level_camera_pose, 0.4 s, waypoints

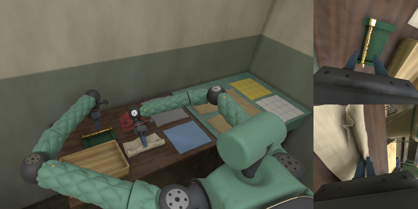R 3 1044 918, 33 73 -60, 35 -69 -64, 7. L -308 967 1002, 0 100 0, 49 0 -87, 44. Camera 1073, 5 62 79, 100 -7 0
R501761480533573440535431436007 L423742500500600500549500413044

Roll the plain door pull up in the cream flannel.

R502759478533573441536432436030 L423742501500600500549500413044
